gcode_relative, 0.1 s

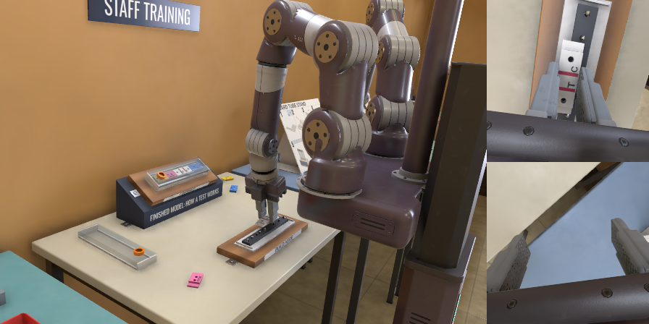R 303 -367 154, 36 11 -93, 84 -47 27, 94. L 267 47 64, 1 -32 -95, -100 -1 -1, 23. Base. Camera -216 936 500, 52 -81 -28, -82 -56 8

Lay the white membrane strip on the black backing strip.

T2 G91 G1 X-2.9 Y0.7 Z-1.6 A0.0 B0.0 C0.0 S17.5
